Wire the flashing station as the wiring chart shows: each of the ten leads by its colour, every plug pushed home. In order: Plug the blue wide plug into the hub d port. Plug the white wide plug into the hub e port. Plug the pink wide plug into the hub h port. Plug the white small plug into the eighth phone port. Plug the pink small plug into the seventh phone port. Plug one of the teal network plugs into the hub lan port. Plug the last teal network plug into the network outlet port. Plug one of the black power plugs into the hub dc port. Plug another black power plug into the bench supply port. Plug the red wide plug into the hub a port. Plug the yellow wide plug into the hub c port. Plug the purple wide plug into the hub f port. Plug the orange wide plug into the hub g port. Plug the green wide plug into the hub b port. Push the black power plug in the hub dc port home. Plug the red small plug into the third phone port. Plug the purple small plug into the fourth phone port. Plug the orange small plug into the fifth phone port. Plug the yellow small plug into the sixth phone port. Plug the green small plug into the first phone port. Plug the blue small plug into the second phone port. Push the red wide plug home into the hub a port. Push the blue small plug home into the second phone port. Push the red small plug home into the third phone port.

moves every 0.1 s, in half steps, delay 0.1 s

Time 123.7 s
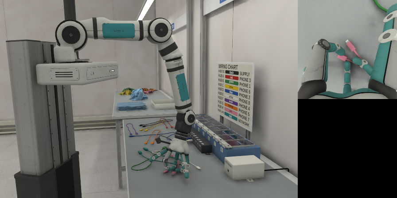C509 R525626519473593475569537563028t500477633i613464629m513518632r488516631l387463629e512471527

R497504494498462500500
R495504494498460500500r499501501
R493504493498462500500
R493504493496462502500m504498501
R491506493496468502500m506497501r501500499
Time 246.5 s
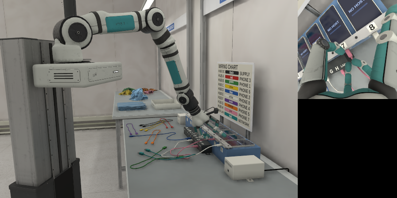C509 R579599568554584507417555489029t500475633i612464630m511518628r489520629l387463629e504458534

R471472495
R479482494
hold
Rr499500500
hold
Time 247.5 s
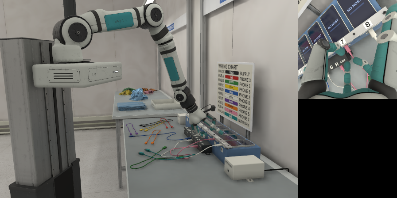C509 R576598567554584507417555488030t500477632i612463630m514519632r487518632l387463629e503455534

R508528499
R502522500
R500510500
R498502498
Rl496499496
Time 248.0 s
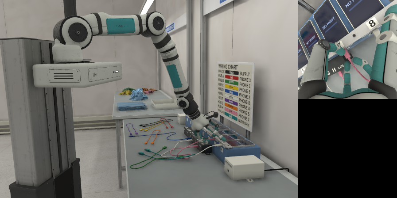C509 R579605567554584507417555488030t500477633i611464631m514519633r486518632l391464633e505463534

hold
Rt500502500m499498500r501499500
Rt500505500m497496500r503497500
Rm497496500
Rt500505500m497496500r503496500
Rt500505500m497495500r503496500
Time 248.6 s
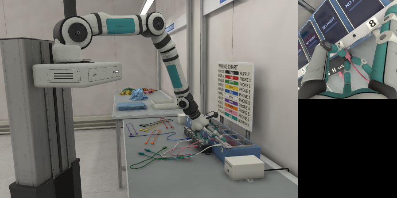C509 R579605567554584507417555488022t500482633i611464631m511516633r489516632l391465633e505463534

Rt500501500m499498500r501498500
Rt500502499i500500499m498498498r501498499l497499498
Rt500502499i498501502m498498498r501498499l499500499
Ri497501502l501500501
Rt500502499i498500501l503501503
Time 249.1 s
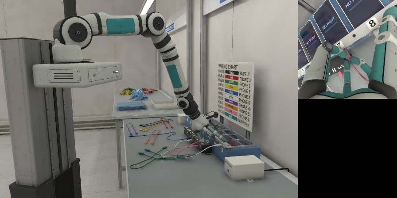C509 R579605567554584507417555488014t500486632i609465633m509512632r490512632l390464632e505463534

Ri499500501l505501504
Rt500499501i505498495m499499501r501499501l496499496
hold
R498500498r502499500
R498502498i502499498
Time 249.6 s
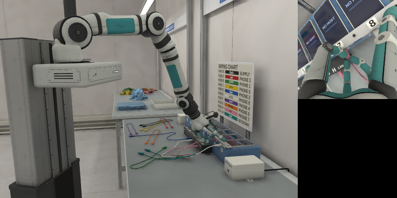C509 R579605567554584507417555488013t500486632i609464633m509512633r490512633l389464631e505463534

R502500498i502499498
R506496499m498500499r502499499
R510494499i504499496
R514492501m498499498
R516492500r503497498
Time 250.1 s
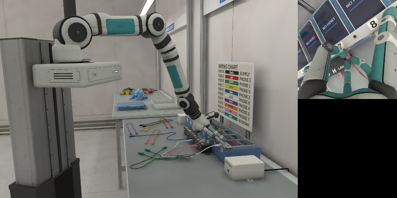C509 R580606568554584507417554488016t500486633i609464633m510514634r491514634l387463629e505464534

R518492500m497495497r503495497
R516494500m496493496r504493496
R516496498r504491495
Rm496490495r504490495
R516496498m496489494r504489494
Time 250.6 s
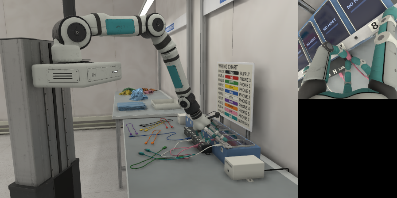C509 R581606568553584507417554488020t500486633i609464633m510517635r490517635l387463629e505464534

Rm495489494r505488494
Rm495488493r505488493
R514494501t500497500m497490493r504490493
R506496499t500494500m499493493r502493493
R498496498t500491500m502497493r499497493
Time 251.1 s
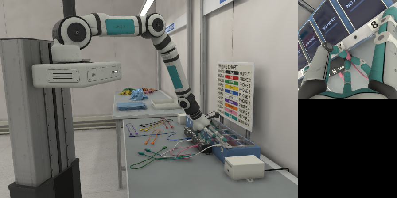C509 R580606568553584507416554488018t500484633i609464633m510514633r490514634l387463629e505465534

R498496498t500492500m503501495r498500495
R500496498m504504498r497503497
R498492496m504506502r497505500
R496490496m503506504r497506503
R496482496m501505504r498505504
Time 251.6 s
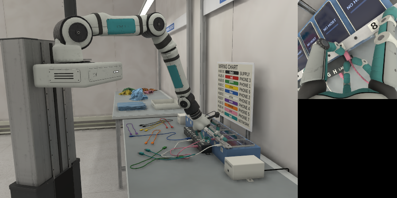C509 R581605568554584507417555488028t500475633i609464633m514516629r487515628l387463629e505464534

R494472499m500503503r499504504
R486468497
R477468494
R473468495
R473470495
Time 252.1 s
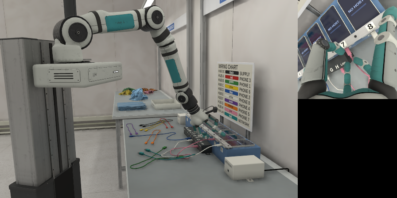C509 R578598567554584507417555488034t500475633i609464633m515520632r485520632l387463629e504457534

R482482496
R492494497
hold
hold
R473504493500508500500t500502500m499499500r501499500
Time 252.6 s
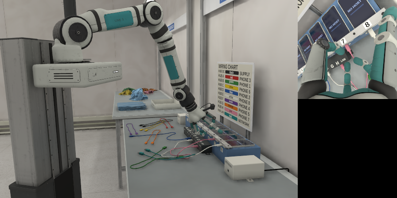C509 R575595567554584507417555488034t500475633i609464633m515520632r485520632l387463629e502452534

R449508489500518502500t500502499l501500501
R443506492500532502500t500504498i502500498m498497499r502497499l504501503
R445504491500546504500t500501500i504499496m500499500r499500500l500500501
R445504491501554506500t500502499i503499497m499498499r501498499l501500501
R447500491501558506500t500499501i502499498m500500501r500500501l498499498
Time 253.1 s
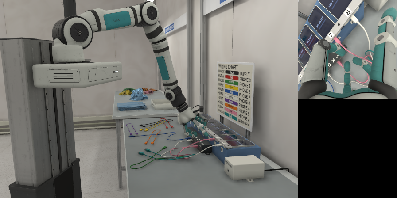C509 R562597565552585492416552513029t500478632i608465634m513518632r486519632l389464630e498451540

R447498489501560506500i502499498
R445498489503566506500
R441498492505570506500
R441498490505570506500
R443498490505570506500
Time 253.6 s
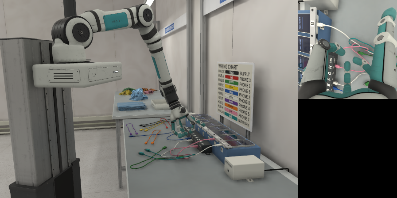C509 R545597562532588466442547567029t500477632i608465634m513518633r486518633l388463629e491452547

R443498490505572506500
R445498489507572505500
R445498487506572503500
R445498487506572501500
R445498487508570501500
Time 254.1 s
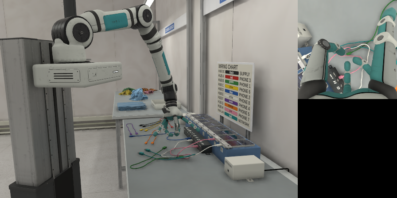C509 R529597559502591459497541591029t500477632i608465634m513518633r487518633l388463629e492452546

R444500485508570499500
R442504486508572499500
R440514484506568499500
R442540486504554500500
R445564487504536500500
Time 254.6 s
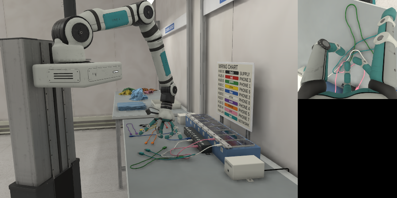C509 R514600556482593469549536579029t500477632i608465634m513518633r487518633l388463629e493449544

R457564490504522500500
R471548493502512500500
R485524495
hold
R498498498
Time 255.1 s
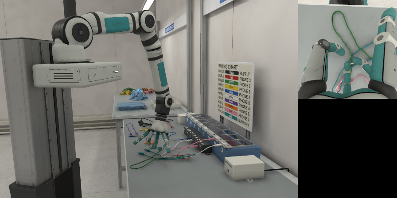C509 R505613555478594474561534572029t500477632i608465634m513518633r487518633l388463629e494459546

hold
R495502494
R488514485502498498500
R481528474502496498500
R477536468
R477538468502496498500
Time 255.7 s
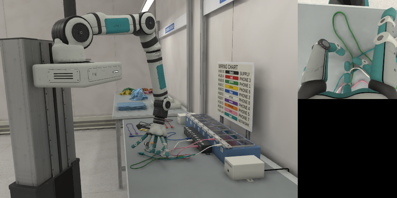C509 R503618551479594474560533573029t500477632i608465634m513518633r487518633l388463629e495460546

R484532477
R493526489
R495524494
R498520498
R498510498
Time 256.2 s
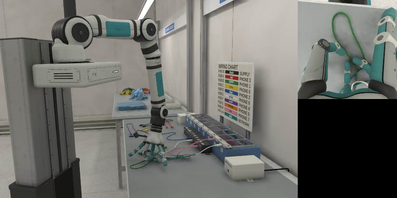C509 R500627547480595474559532574029t500477632i608465634m513518633r487518633l388463629e496467546

Rm500502500
Rr500502501
Rm500503501
Rt500502500i505498495m499500501r501500501
R496504498t500505500m497497501r503497501
Rt500509500m495494501r505494501
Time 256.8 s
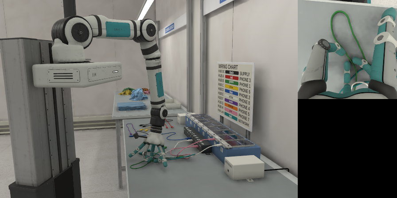C509 R500627547481595475559531574027t500478632i608465634m513517632r487517632l388463629e496468546

R496506496t500510500m493492500r507492500
Rt500501499i504499497m498499499r502499499l501501501
R495504492t500503498i501500500m496498498r503498498l503501503
Rt500503498i497501502m497498498r503498498l505502504
Ri494502505l506502505
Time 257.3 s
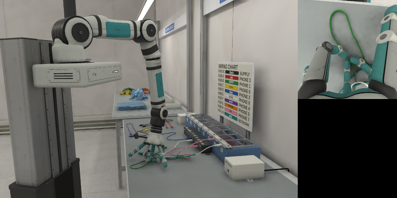C509 R500627548481595475559531574011t500487631i609464632m509511631r491511631l390464631e496469546

Ri494502505l506502505
Rl506502504
Rl506502504
Ri500501500l506502504
hold
Rl503501502
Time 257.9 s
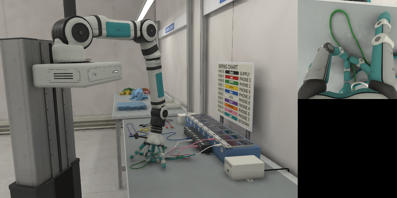C509 R500627548481595475559532574008t500490630i601467639m509510631r492509631l399467638e496469546

Rl503501503
Rl503501502
Rl504501503
Rl505502503
R495504494
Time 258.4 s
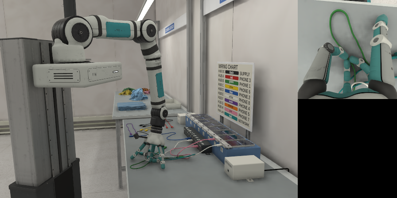C509 R500627548481595475559532574008t500490630i599468641m509510631r492509631l405469642e496469546

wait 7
R495502494
R495494494
R495486494
R498478498
R496474498
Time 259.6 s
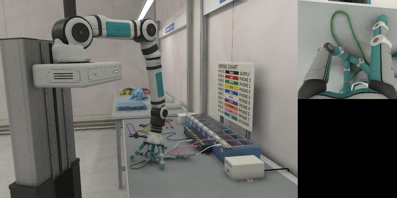C509 R500626547480595475559532574007t500490630i599468641m509509631r492509631l407470643e496468546

hold
R498494500
hold
hold
hold
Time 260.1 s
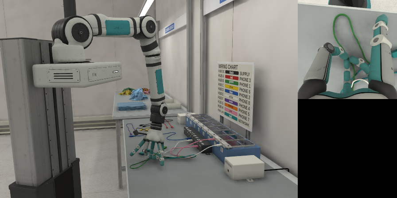C509 R500623547480595475559532574007t500490630i599468641m508509631r492509631l407470643e495464546

R496498496
R486500483500498500500
R475504472500496500500
R469504467
R466504463500496500500
R476504456500492500500
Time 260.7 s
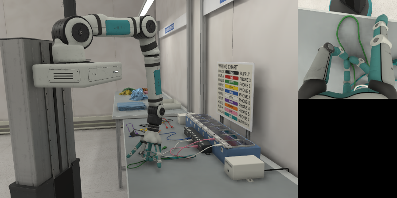C509 R495624542480595474557532575007t500490630i599468641m508509631r492509631l407470643e495464546

R485502449500488500500
R495500446500486500500
R501500444500484500500
R506500443500484500500
R508498443500484498500
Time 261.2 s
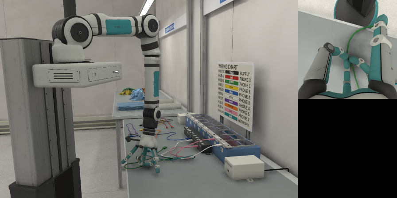C509 R492625529483595472548532581007t500490630i599468641m508509631r492509631l407470643e499464542

R513498445500484498500
R515500446500484500500t500500502i514495488m498500501r502499501l481493486
R517500446498484500500t500499501i513495489m499501500r501501500l481494487
R519498446498486498500t500501500i509496492m497499499r502499499l489496492
R521500448500486498500t500500501i507497493m497499500r502499500l493498494
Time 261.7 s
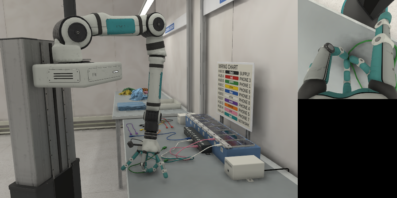C509 R497625513487595470535532588008t500490632i605466636m509509632r492509633l394465635e506464533

R523500449500486498500t500501500i505498495m498499499r502499499l498499498
R521500452500488500500t500502499i502500498m497498498r503498498l503501502
R518500458500488500500t500499500i506499495m498500499r502500499l498499498
R510498475t500499501i504499497m497499500r503500500
R501498492
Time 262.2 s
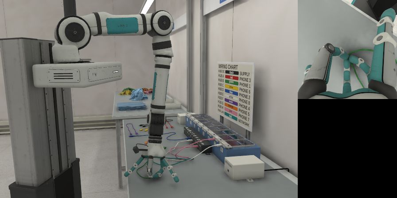C509 R503625500491595469524532592006t500491631i607465635m508509632r492509632l391465632e513464521

Ri503499497
Rm496499499r504499499
R498498498i502499498
Rr505499498
Rm495499498
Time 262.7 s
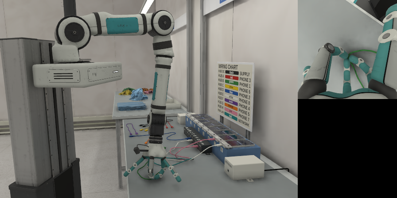C509 R504625499492595469523532592007t500489632i612464630m508509634r492509634l387463629e513464520

Rr505499498
Rr506499497
R498496498m494499497
R500480502500498500500
R501462506r507499497
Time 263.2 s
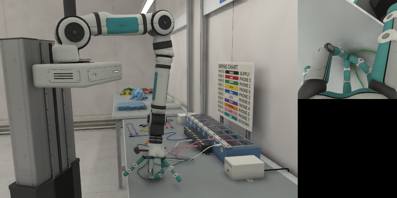C509 R504625499492595469523532592007t500489632i613463629m508509634r492509634l387463629e513464520

R503452506500496498500m494499496
R502450502500494500500m493499496
R505454487500494500500
R505464471500496500500r507500496
R504482457500496500500
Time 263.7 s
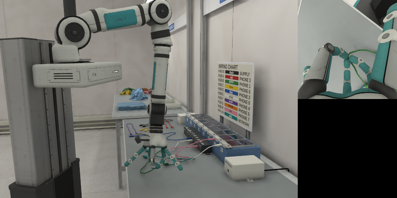C509 R505613500494595469520532593006t500489632i613463629m508509633r493508633l387463629e511452520

R503500451500494500500m492499496
R502518456r508500496
R498530460498496500500
R498536464m492499495
R499538468500496498500
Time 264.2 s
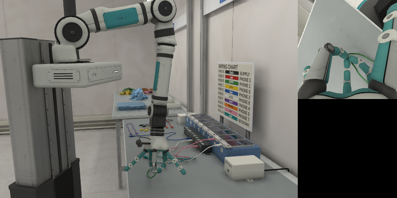C509 R507615488494595468515532593006t500489632i613463629m507509633r493508633l387463629e515454509

R499536474m491499495r509500496
R498532482
R499528490r509500497
R497524494
R498514496m490499496
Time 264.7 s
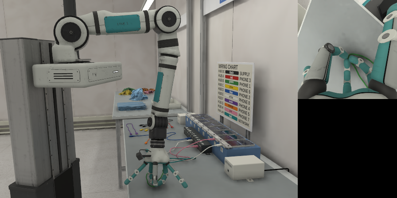C509 R507626482495595468514532594006t500489632i613463629m507509633r493508633l387463629e519466504

hold
Rr510500496
Rm490498495
Rt500498500m491500495r509501496
Rt500495500m493503495r507504496
Rt500491500m496507495r504508496
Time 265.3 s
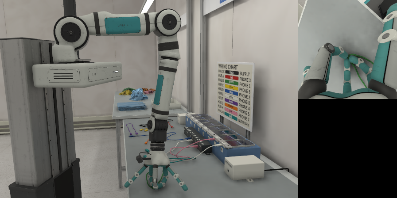C509 R507627482496595468514532594007t500489632i613463629m507509633r493509633l387463629e519466504

Rt500489500m499511495r501512496
Rt500492500m500510496r500511497
Rm500507497r499509498
Rm501504499r498505500
Rm501501500r497503501
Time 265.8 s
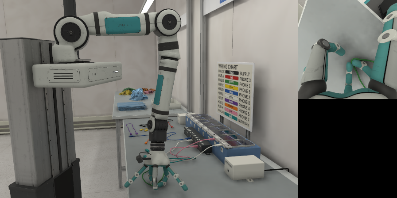C509 R507627482496595468514532594031t500477632i613463629m509522629r491522629l387463629e519466504

Rm502499501r497501502
Rm501499502r500501502
Rr499500503
Rm501499502r499499503
Rm501498502
Rr498498502
Rm502497502r497498502
Rr497497501
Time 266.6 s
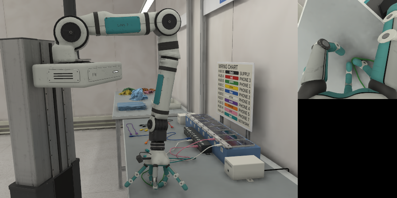C509 R507627482496595468514532594032t500477632i613463629m511521632r490522632l387463629e519466504

Rm503497501r496497501
Rm503497500r496497501
Rr496498501
hold
hold
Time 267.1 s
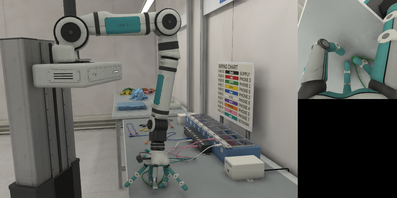C509 R507627482496595468514532594030t500477632i613463629m514518633r486518633l387463629e519466504

hold
Rm501500500r500501500
Rt500498500m502503500r499503500
R498498498t500494500m504506500r497507500
Rt500493500m506509500r495510500
R498498500t500494500m506509500r495510500
R498498500m504508501r496508501
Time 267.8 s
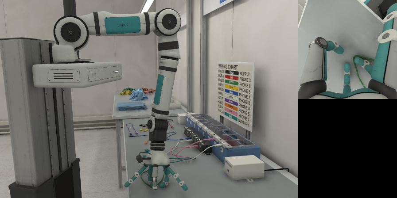C509 R507627482496595468514532594042t500471633i613463629m518522632r482523632l387463629e519466504

Rm503506501r497506501
hold
Rm501504501
Rm500503502r499503502
Rr500502502
Rm499502502
R498496498t500501500m498499501r502498501
R498480498t500503500m496496501r504495501
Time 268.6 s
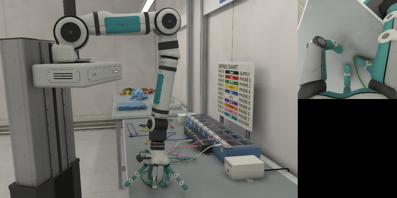C509 R507626482496595468514532594050t500469633i613463629m520527632r480527632l387463629e519465504

R498460498m496494500r504494500
R496438498m497496499r503496499
R496420498t500501500m498496499r502497499
R498408498
R496408498m498498500r502498500
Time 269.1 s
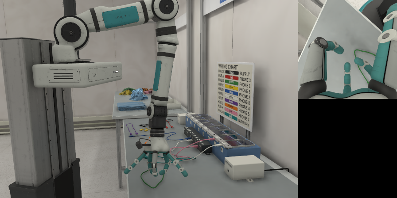C509 R507610482496595468514532594039t500472633i613463629m516522632r484522632l387463629e516452503

R496424498t500502499i498501502m498497499r502497499l502501502
R496446498t500502500i499500500m500500501r500499500l499500500
R496474496t500503499i499500500m499499499r501499499l501500501
Rt500501501i501500499m501501501r499501501l499500499
R498500498
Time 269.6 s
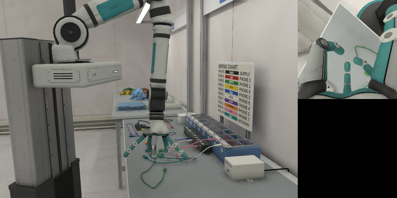C509 R507596482496595468514532594033t500474632i611464630m514520632r486520632l388463630e510434502

hold
Rl497499497
hold
B499503500
B497508500
B495513500
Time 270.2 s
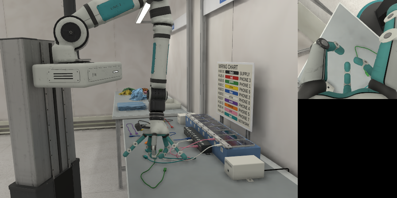C509 R507596482496595468514532594035t500474633i613464629m515520633r485520633l389464631e510435502

B493517500
B491522500
B489526500
B487530500
B486533500
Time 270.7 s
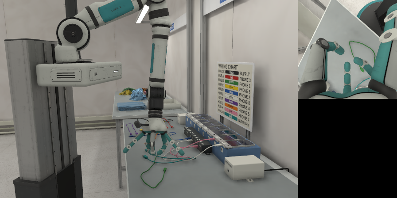C509 R505596494496595468514532594035t500474633i613464629m515520633r485520633l389464631e508434514

B485537500
B483540500
B482542500
B481544500
B481546500
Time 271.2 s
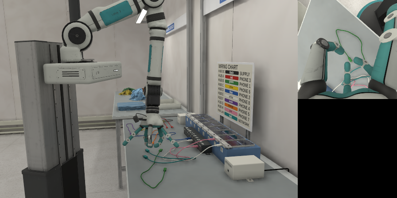C509 R502596516496595468514532594035t500474633i613464629m515520633r485520633l389464631e505435536

B480548500
B480548500
B480548500
B480548501
B480548501
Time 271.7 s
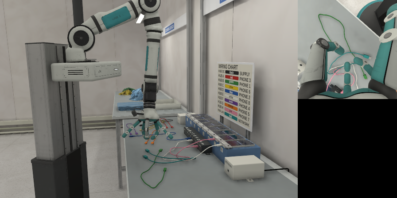C509 R498596545496595468514532594035t500474633i613464629m515520633r485520633l389464631e501435565

B481547500
B481545500
B482543500
B483540500
B484537500
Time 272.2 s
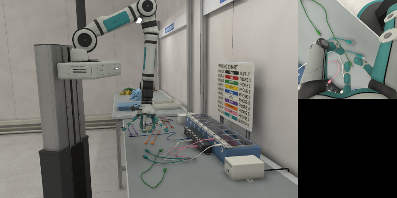C509 R494596573496595468514532594035t500474633i613464629m515520633r485520633l389464631e497435592

B486534500
B488531500
B489527500
B490523500
B492518500
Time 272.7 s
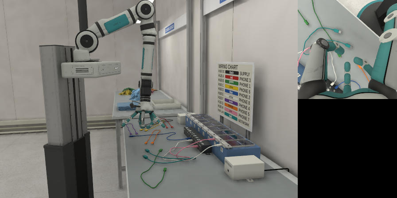C509 R492596594496595468514533594035t500474633i613464629m515520633r485520633l389464631e494435614

B494514500
B496509500
hold
hold
hold
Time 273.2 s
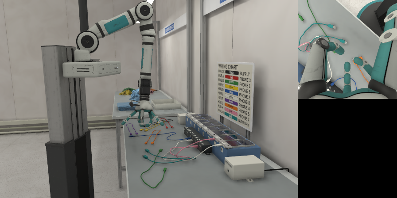C509 R491596600496595468514533594035t500474633i613464629m515520633r485520633l389464631e494435619

hold
hold
hold
hold
hold
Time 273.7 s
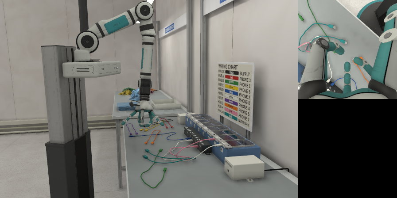C509 R491596599496595468514532594035t500474633i613464629m515520633r485520633l389464631e494435619

R501506488500516500500t500503500m499498500r502498500l499500498
R506510479500534500500t500502499i499500501m499498499r501498499l499500499
R508508479498546500500t500501500i500499500m499499500r501499500
R504502483498554500500t500502499i499500500m499499499r501499499
R504500483498562502500t500501500i500500499m499500500r501500500l496499496
